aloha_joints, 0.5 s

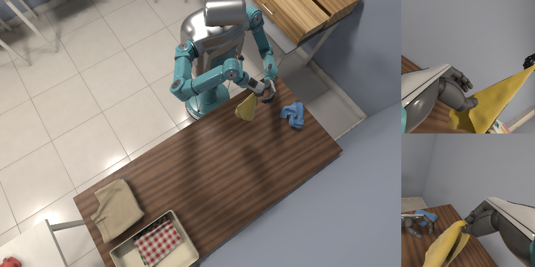R joints 117 37 -64 90 92 -81 35, 518 -109 533, 6 26 -96, 88 45 17, 0, tips 14 43 124, 21 49 125, 6 49 126. L joints 28 23 -30 117 48 -24 81, 502 0 334, 7 -99 13, -100 -8 -4, 26, tips 15 -27 124, 21 -67 125, 4 -69 125. Torso joints 306. Base. Camera 783 -613 1487, -24 16 -96, 55 83 0
[0.494, 0.397, -0.528, 2.046, 0.843, -0.417, 1.412, 0.27, 0.015, -0.027, 0.124, 0.021, -0.067, 0.125, 0.004, -0.069, 0.125, 2.049, 0.645, -1.115, 1.569, 1.613, -1.422, 0.605, 0.00, 0.014, 0.043, 0.124, 0.021, 0.049, 0.125, 0.006, 0.049, 0.126, 0.306, 0.000, 0.000, 0.000]

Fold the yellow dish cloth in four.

[0.621, 0.505, -0.637, 2.003, 1.069, -0.363, 1.343, 0.31, 0.015, -0.024, 0.125, 0.021, -0.069, 0.125, 0.004, -0.069, 0.125, 1.987, 0.606, -1.039, 1.421, 1.763, -1.440, 0.265, 0.00, 0.019, 0.075, 0.108, 0.018, 0.027, 0.114, 0.005, 0.037, 0.119, 0.306, 0.000, 0.000, 0.000]
